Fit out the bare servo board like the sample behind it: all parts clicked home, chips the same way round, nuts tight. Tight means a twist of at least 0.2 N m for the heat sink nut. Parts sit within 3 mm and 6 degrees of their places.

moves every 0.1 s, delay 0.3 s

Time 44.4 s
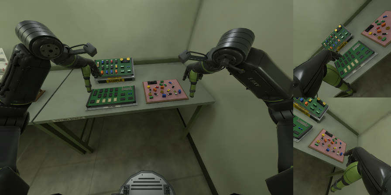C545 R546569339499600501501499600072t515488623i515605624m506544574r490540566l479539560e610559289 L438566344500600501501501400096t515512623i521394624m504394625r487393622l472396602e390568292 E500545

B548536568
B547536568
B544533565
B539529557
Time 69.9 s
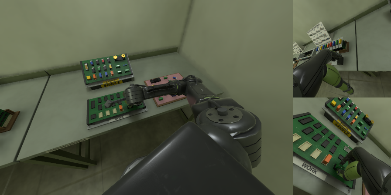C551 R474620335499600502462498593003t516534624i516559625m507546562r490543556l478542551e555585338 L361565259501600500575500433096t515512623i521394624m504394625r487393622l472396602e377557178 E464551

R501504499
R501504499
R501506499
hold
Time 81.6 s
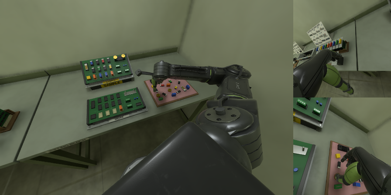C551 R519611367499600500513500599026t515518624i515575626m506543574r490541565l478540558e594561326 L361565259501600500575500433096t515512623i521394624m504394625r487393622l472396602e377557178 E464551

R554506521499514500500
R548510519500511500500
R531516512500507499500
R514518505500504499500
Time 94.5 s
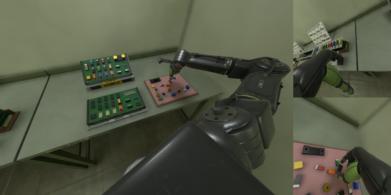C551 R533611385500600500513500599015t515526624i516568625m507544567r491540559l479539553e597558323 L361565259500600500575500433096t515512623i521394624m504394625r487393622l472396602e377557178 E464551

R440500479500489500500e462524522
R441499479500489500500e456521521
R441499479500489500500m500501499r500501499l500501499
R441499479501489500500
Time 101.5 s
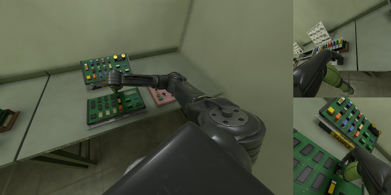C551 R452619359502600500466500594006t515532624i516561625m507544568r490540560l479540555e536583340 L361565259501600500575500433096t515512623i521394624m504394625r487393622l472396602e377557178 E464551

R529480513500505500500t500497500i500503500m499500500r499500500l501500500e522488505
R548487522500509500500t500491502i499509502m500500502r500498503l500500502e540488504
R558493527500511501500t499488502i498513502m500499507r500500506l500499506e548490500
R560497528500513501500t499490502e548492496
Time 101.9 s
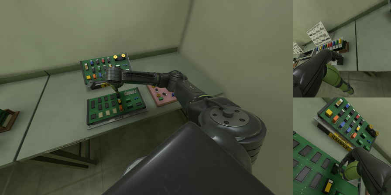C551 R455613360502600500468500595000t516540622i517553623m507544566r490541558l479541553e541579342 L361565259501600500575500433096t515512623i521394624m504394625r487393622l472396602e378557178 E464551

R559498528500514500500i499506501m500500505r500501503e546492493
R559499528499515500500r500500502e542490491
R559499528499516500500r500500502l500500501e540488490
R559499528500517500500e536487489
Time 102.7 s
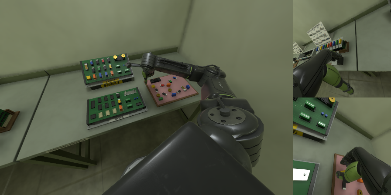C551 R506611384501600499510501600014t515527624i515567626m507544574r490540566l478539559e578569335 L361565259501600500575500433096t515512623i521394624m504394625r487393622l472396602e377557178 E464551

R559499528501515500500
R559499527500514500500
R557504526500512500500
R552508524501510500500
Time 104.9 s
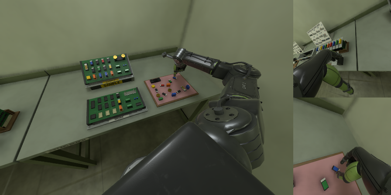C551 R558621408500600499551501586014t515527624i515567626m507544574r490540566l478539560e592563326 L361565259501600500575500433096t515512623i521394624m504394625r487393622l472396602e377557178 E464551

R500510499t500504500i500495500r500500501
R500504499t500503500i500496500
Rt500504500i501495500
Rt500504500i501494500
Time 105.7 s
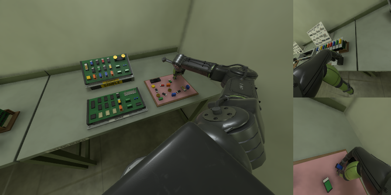C551 R558627409500600500551500586004t515533624i516560626m507544574r490540566l479539559e592565327 L361565259501600500575500433096t515512623i521394624m504394625r487393622l472396602e377557178 E464551

R497476498500499500500t501510497i501490497m500500497r500500497l501500497
R485464492500493500500i501491498m500500497r500500497
R470462485500486500500m500500497r500500497l500500498
R457472478500480500500m500500497r500500497l500500498e502491500
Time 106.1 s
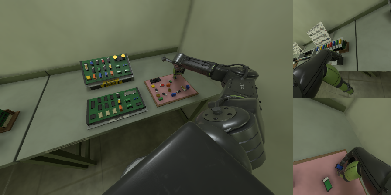C551 R557622408500600500551500586003t515533624i516559625m507544571r490540563l479540556e592564326 L360565259501600500575500433096t515512623i521394624m504394625r487393622l472396602e377557178 E464551

R447486474499475500500m500500497r500500497l500500498
R443495473499473500500
R442499473500471501500m500500497r500501498l500501498
R443499474500469501500
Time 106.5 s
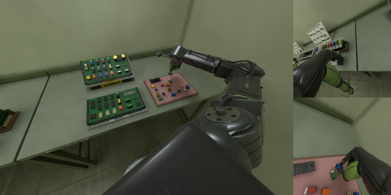C551 R536610398501600499519501598003t515533624i516559626m507544567r491540559l479540553e593560326 L361564259501600500575500433096t515512623i521394624m504394625r487393622l472396602e377557178 E464551

R444499473500468501500
R444498474500468501500m500501498r499501499l500501499
R445499474499467500500
R445499474500466500500e478510512
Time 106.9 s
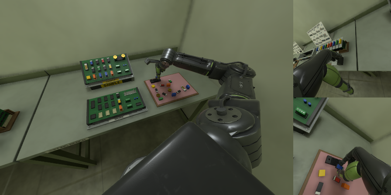C551 R514611388500600500478501598003t515533624i516559626m507544564r491541557l479541552e588564330 L361564259501600500575500433096t515512623i521394624m504394625r487393622l472396602e377557178 E464551

R445499474500466501500r500502499e474509513
R445499474500466501500
R446499474500466501500
R446499474500467501500
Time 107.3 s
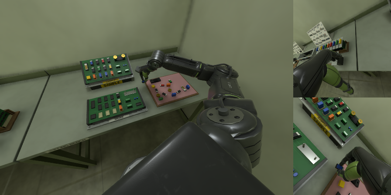C551 R486611376501600499428501570004t515533624i516559626m507545563r490542556l478541551e578569335 L361565259501600500575500433096t515512623i521394624m504394625r487393622l472396602e377557178 E464551

R445499474500468500500
R444498474500468500500
R444498473500469501500
R445499473500471501500
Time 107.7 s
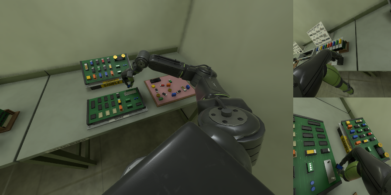C551 R461611365502600500404502526004t515533624i516559626m507545563r490543556l478541551e560575341 L361565259501600500575500433096t515512623i521394624m504394625r487393622l472396602e377557178 E464551

R444500473500473501500
R445504474500475500500e439497494
R450509476501479500500
R467515484501486501500
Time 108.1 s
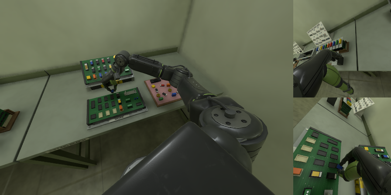C551 R439611354501600500401501488004t515533624i516559626m507545563r490543556l478541551e534576342 L361565259501600500575500433096t515512623i521394624m504394625r487393622l472396602e377557178 E464551

R485519492500493501500
R497513498500497501500
hold
hold
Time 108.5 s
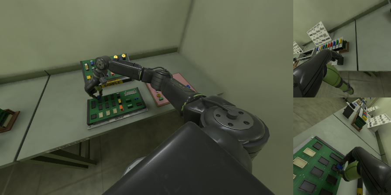C551 R424617347502600500406502465004t515533624i516559626m507545563r490543556l478541551e517577338 L361565259501600500575500433096t515512623i521394624m504394625r487393622l472396602e378557178 E464551

R501499500
hold
Rt502510498
R502499501
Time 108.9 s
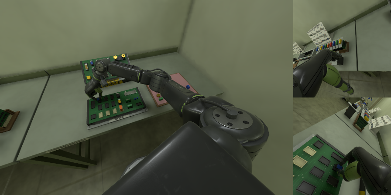C551 R423619347501600500407501464004t515533624i516559626m507545563r490543556l478541551e516578338 L361565259501600500575500433096t515512623i521394624m504394625r487393622l472396602e378557178 E464551

R503499501
hold
hold
hold
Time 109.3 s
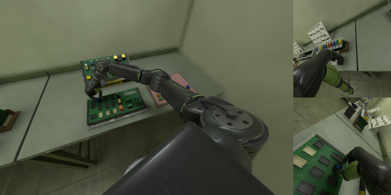C551 R424619347501600500407501464003t516534625i516559626m507545563r490543556l478541551e516578338 L361565259501600500575500433096t515512623i521394624m504394625r487393622l472396602e378557178 E464551

R502500501500499500500
R502501502500497501500
R502501501
R502501500
R501501500
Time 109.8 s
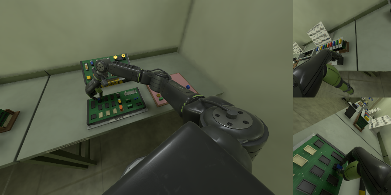C551 R424619348501600500407501463003t516534625i516559626m507545563r490543556l478541551e516578338 L361565259501600500575500433096t515512623i521394624m504394625r487393622l472396602e378557178 E464551

R501503500
R501503499
R502503499
R502502500
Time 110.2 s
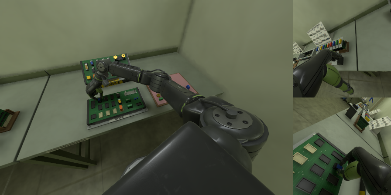C551 R424620348500600500408500462003t516534625i516559626m507545563r490543556l478541551e516579338 L361565259501600500575500433096t515512623i521394624m504394625r487393622l472396602e378557178 E464551

hold
hold
hold
R502499500t501505499i501495499
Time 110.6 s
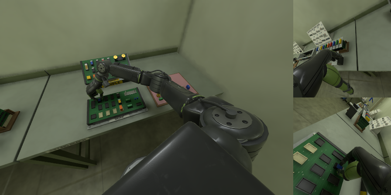C551 R424621348500600500408500462003t516534625i516559626m507545563r490543556l478541551e516579338 L361565259501600500575500433096t515512623i521394624m504394625r487393622l472396602e378557178 E464551

R502498500t499500500i500500501
R502497500t500498500i500502500
R501495500t500496500i499503499
R501493500t500495500i499504499
R501491499t499507500i500498500m499499512r500497510l501498509
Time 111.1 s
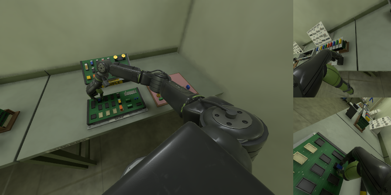C551 R424621348501600500408501462006t516532625i516561626m507545563r490543556l478541551e517579338 L361565259501600500575500433096t515512623i521394624m504394625r487393622l472396602e378557178 E464551

R501492499t499507500i500499500
R501494500t499507499
R501498500t500506499m500500502
Rt500505500
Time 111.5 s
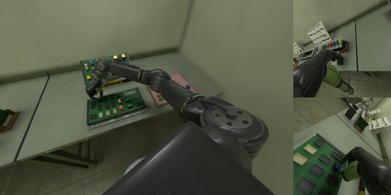C551 R424618348500600500407501462002t515536625i515561626m506544573r490540565l479539559e516578338 L361565259501600500575500433096t515512623i521394624m504394625r487393622l472396602e378557178 E464551

R502502499
R502502500t500502500i500499500
R501504500t500504498i501493498m500500499r500500499l500500499
R501505500t500502500i501495500m500500501r500500501
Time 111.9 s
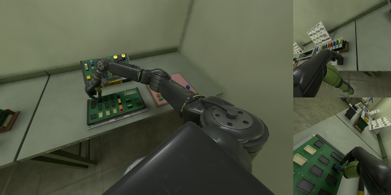C551 R424618348500600500408501462000t515541625i515561626m506544574r490540566l479539560e516578338 L361565259501600500575500433096t515512623i521394624m504394625r487393622l472396602e378557178 E464551

R501506499i501496500m500500501
R501506499t500498501i500497501r500500501
Ri500495500l500500501
R502507500t500499500i500495500
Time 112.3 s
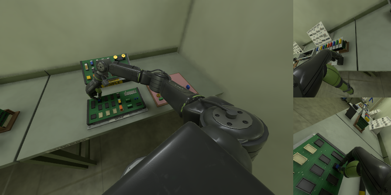C551 R424620348500600500407500462000t515542625i516556626m506543575r490540567l479539559e516579338 L361565259501600500575500433096t515512623i521394624m504394625r487393622l472396602e377557178 E464551

Rt501505498i501496498m500500499r500500499l500499500
Rt501509497i501494497m500500497r500500497l500500497
R502506500i501495497
R502501500i501496497m500500497r500500497l501500497
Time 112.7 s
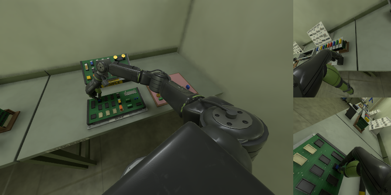C551 R423620348500600501408500462000t515541625i517552626m506544574r490540566l479539560e516579338 L361565259501600500575500433096t515512623i521394624m504394625r487393622l472396602e377557178 E464551

R502494500m500500497r500500497l501501498
R504484500m500500497r500500497l501501498
R510477501500502500500t501508498i501493498l500500498
R529480504500506500500t501500500i500499500m500499500r500501500l501500500e530494511
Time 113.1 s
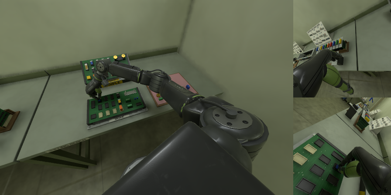C551 R424618348501600500408501462000t515543624i517554625m506544570r490540562l479540556e516578338 L361565259501600500575499433096t515512623i521394624m504394625r487393622l472396602e378557178 E464551

R548486506500510500500t500485501i499511500m500500502r500500502l500499502e551498513
R559493509500513500500t501476500i499520500m500499504l500499504
R562497509499515500500t500478500i499519500r500500502
R562499509499517500500m500500502r500500502
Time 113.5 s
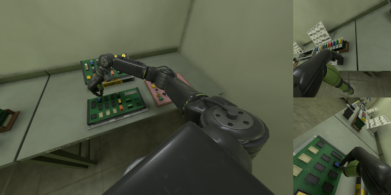C551 R436611350501600501405501470000t515541624i516556625m506543570r490540562l479540555e530576342 L361565259501600500575500433096t515512623i521394624m504394625r487393622l472396602e378557178 E464551

R561499509500517500500m500501502r500500502l500500502
R561499509500518499500r500500502
R561500509499519499500
R561500509499519500500
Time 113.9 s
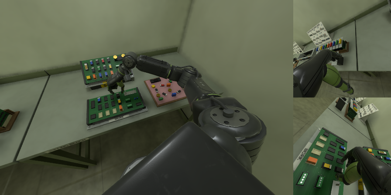C551 R465610354500600501400500498025t515519624i515575625m506543574r490540565l479539559e558576341 L361564259501600500575500433096t515512623i521394624m504394625r487393622l472396602e377557178 E464551

R561500509499519500500
R561500508500518499500
R561499508500518499500
R561499509500517500500
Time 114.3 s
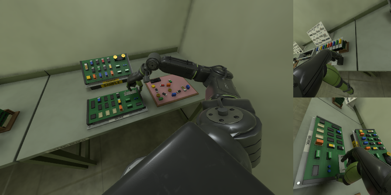C551 R492611358500600500404500527026t515518624i515575625m506543574r490540566l479539560e584568332 L361564259501600500575500433096t515512623i521394624m504394625r487393622l472396602e377557178 E464551

R560501509499516500500
R558505508499514500500
R553509508500512500500e518467471
R536515506500508499500
